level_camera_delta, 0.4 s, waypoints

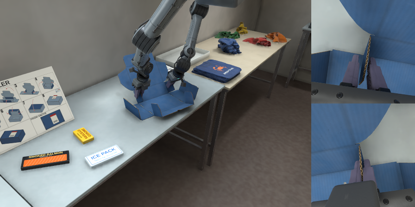R 127 758 1528, -32 86 40, 78 0 62, 6. L -63 753 1368, -17 97 20, 78 0 63, 20. Base. Camera 818, 3 51 86, 100 -5 0

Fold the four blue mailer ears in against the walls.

R499500499501500501494 L498501504482500485480
